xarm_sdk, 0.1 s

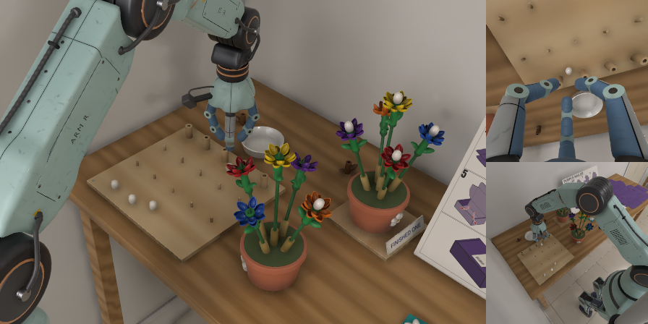R 541 176 880, -1 2 -100, 74 67 0, 27, tips 0 -22 146, 19 11 146, -19 11 147. Base. Camera -164 -546 1658, 55 54 -64, 71 -71 2
arm.set_servo_cartesian([540.9, 175.7, 880.1, 179.8, -1.0, 132.3])
arm.set_gripper_position(164)
arm.move_thumb(0.0, -21.7, 146.1)
arm.move_index(18.7, 11.0, 146.3)
arm.move_middle(-18.9, 10.7, 146.9)
base.move(0.0, 0.0, 0.0)

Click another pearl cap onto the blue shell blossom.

arm.set_servo_cartesian([541.2, 180.4, 847.6, 179.5, 0.2, 134.4])
arm.set_gripper_position(166)
arm.move_thumb(0.0, -21.5, 146.1)
arm.move_index(19.4, 11.0, 146.2)
arm.move_middle(-18.8, 10.6, 146.9)
base.move(0.0, 0.2, 0.0)
